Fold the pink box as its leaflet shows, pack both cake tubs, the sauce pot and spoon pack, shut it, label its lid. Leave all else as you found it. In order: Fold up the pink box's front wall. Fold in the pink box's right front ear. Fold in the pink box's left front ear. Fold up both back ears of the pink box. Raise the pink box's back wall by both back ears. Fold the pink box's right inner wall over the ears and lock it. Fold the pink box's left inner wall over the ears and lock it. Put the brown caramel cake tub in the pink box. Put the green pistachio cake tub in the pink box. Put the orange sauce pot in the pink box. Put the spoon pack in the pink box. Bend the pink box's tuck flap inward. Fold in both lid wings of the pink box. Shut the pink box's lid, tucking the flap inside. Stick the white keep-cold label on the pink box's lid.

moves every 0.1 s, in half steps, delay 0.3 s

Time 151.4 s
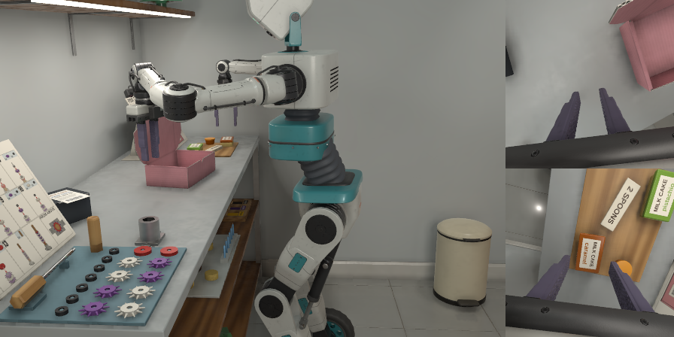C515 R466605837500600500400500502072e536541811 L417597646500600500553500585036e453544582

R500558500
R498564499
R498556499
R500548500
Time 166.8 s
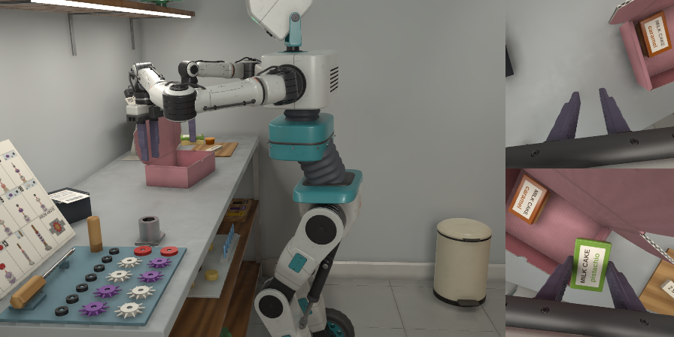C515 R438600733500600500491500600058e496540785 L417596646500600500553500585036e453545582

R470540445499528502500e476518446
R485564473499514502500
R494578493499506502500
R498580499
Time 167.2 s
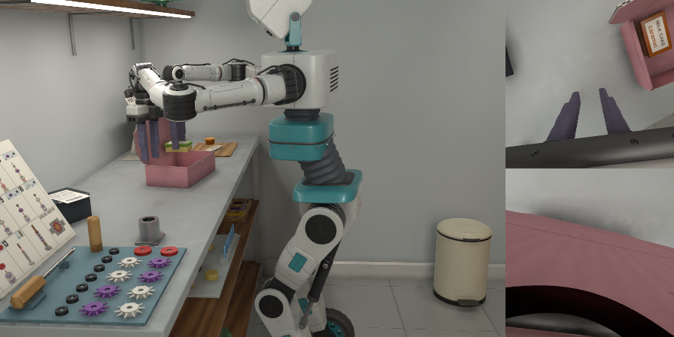C515 R428604714501600500525500597058e484540766 L417597646500600500553500585036e453544582

R500566500
R500548500499500502507
R499524502
hold
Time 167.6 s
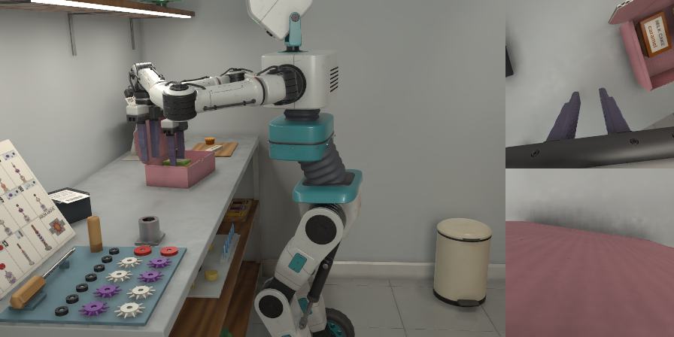C515 R427621712501600500530500596058e483548762 L417597646500600500553500585036e453545582

hold
hold
hold
hold
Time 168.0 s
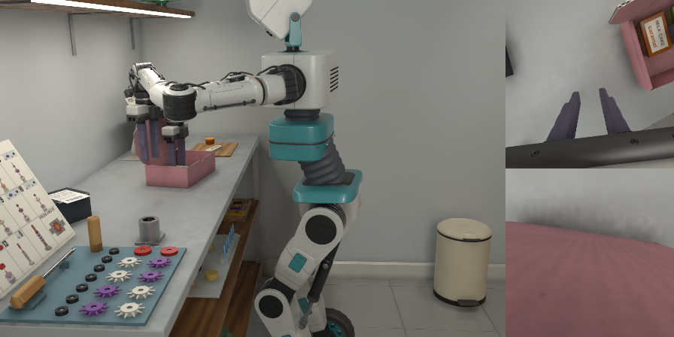C515 R427625712500600500530500595065e483552762 L417596646500600500553500585036e453545582

hold
R500452500
R502404501e495446507
R506394507
R512410520500498500500
R526442549501496503500
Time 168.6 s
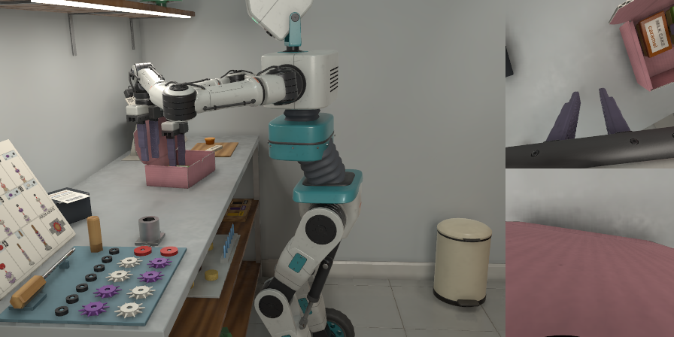C515 R427618712500600500530500595065e483550762 L417597646500600500553500585036e453545582

R541472576502492507500
R551488591501492509500e559494598
R555492596502492507500e570494596
R552496598502492505500e575496587
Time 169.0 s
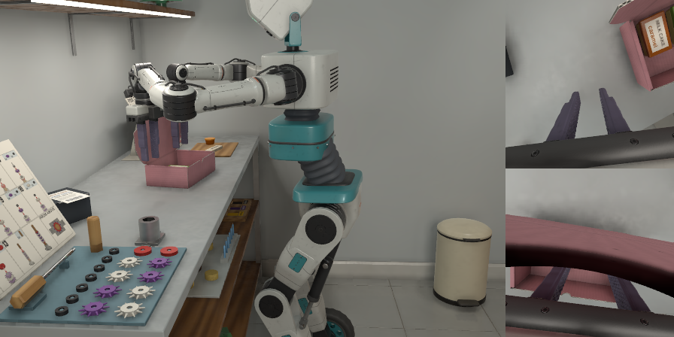C515 R432601720497600500527500596065e486540770 L417597646500600500553500585036e453544582

R547498600502492505500
R537500603502492507500
R528502603502494507500
R517504605502494505500
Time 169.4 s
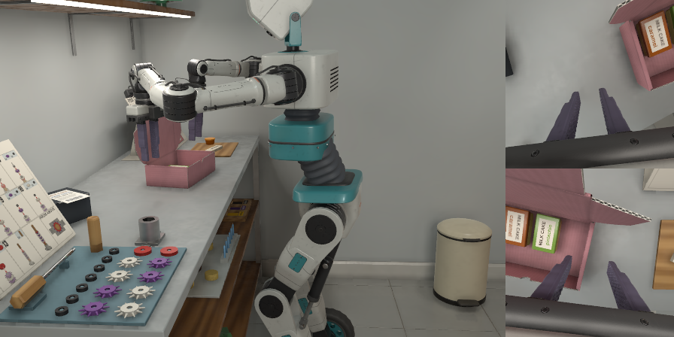C515 R443599741490600501521501598065e501539791 L417597646500600500553500585036e453545582

R507506608501494503500
R500510611501496503500
R495510612502496505500e553498523
R495508612502494505500
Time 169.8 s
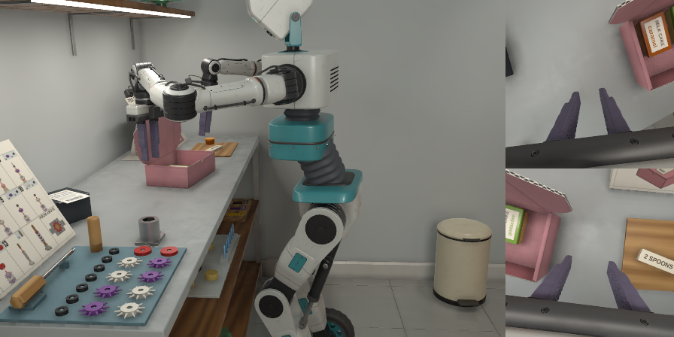C515 R448600765485599501516501599065e519540804 L417596646500600500553500585036e453544582

R495508612502496505500
R495510612502496505500
R495508612502494505500
R495508612502496507500
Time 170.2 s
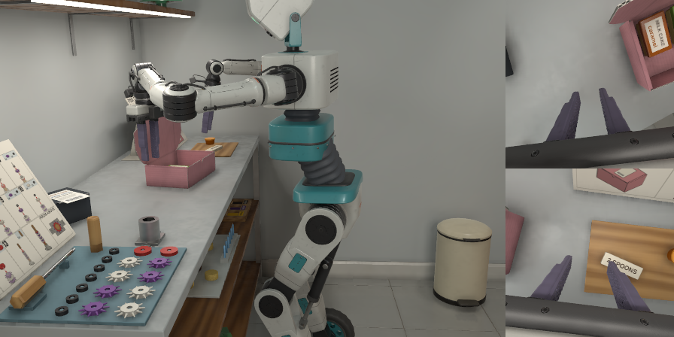C515 R447602790482598501512501599065e531541809 L417597646500600500553500585036e453545582

R495510612502496507500
R495508612502496505500e498498499
R496510610504494506500e486494499
R493508611504494506500e477500493
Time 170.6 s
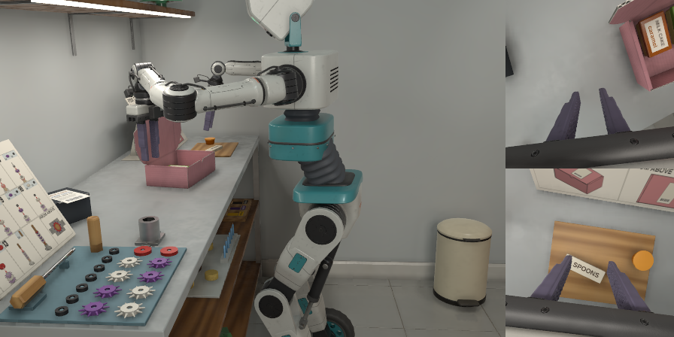C515 R446604815477597500509502600065e536542811 L417596646500600500553500585036e453545582

R494508603502496505500
R496504561
R497502518
hold
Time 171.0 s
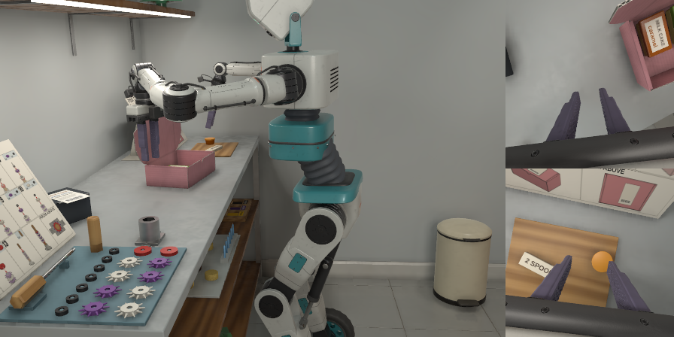C515 R446606840474596500504501600065e534542810 L417597646500600500553500585036e453545582

R498500499502500501500
R500506500
R500530500
R500556500
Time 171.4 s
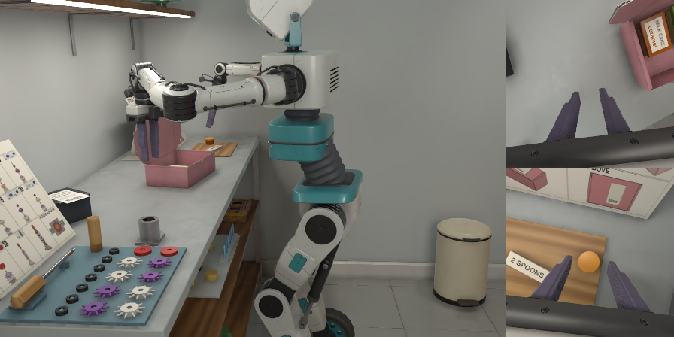C515 R445606845473596501504501600065e530543809 L417597646500600500553500585036e453545582

R501564498
R503558499
R502548501
R500540500
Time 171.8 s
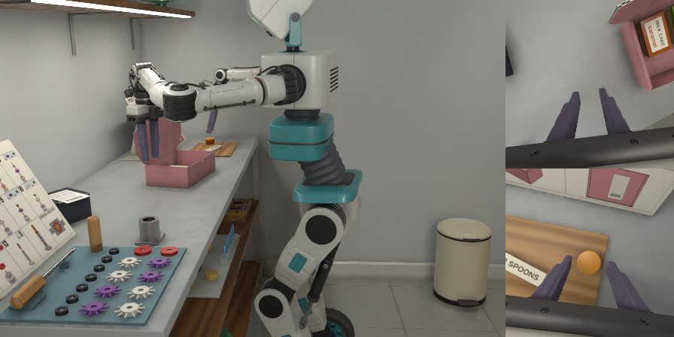C515 R445615845473596501504500600065e530545809 L417597646500600500553500585036e453545582

R500522500
R500506500
hold
R500500500500500500497
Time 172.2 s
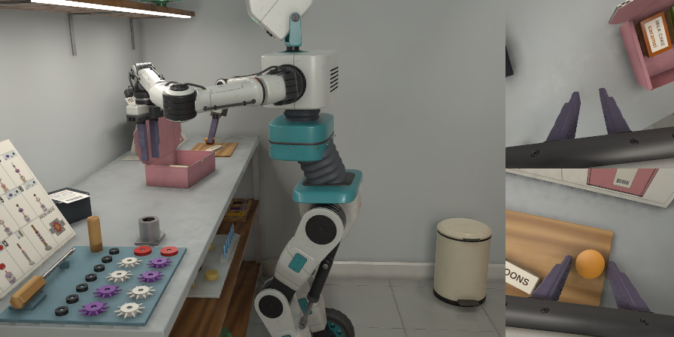C515 R446625845473596501504500600065e530550808 L417597646500600500553500585036e453545582

hold
hold
R500500500500500500497
hold
R500500500500500500497
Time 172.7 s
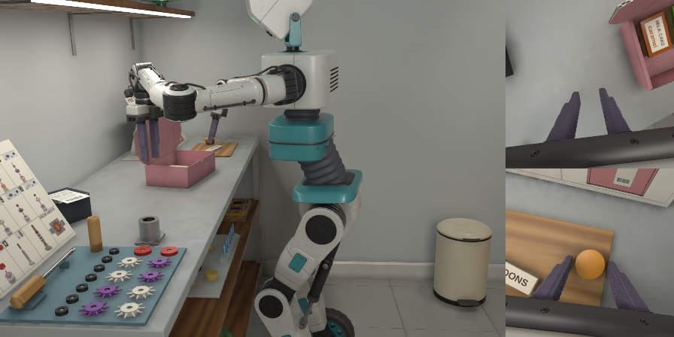C515 R446625845472596501504500600062e530550808 L417597646500600500553500585036e453545582

hold
R500500500500500500497
hold
R500500500500500500497
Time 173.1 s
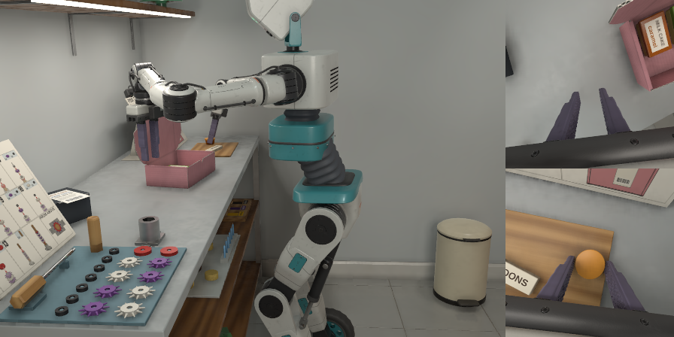C515 R446625845472596501504500600056e530550808 L417597646500600500553500585036e453545582

hold
R500500500500500500497
hold
hold
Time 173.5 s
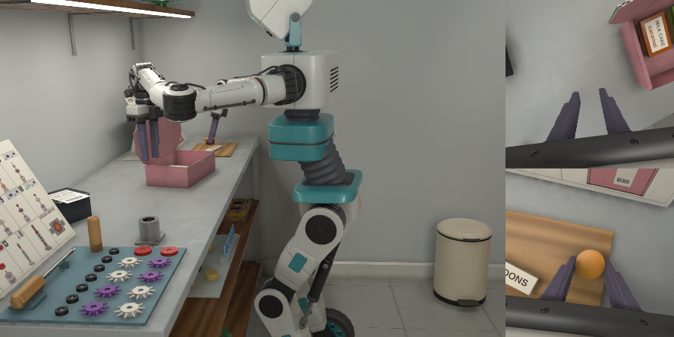C515 R446625845472596501504500600050e530550808 L417597646500600500553500585036e453545582

R500500500500500500497
hold
R500496500
R500480500
R500462500
R500454500
R500454500
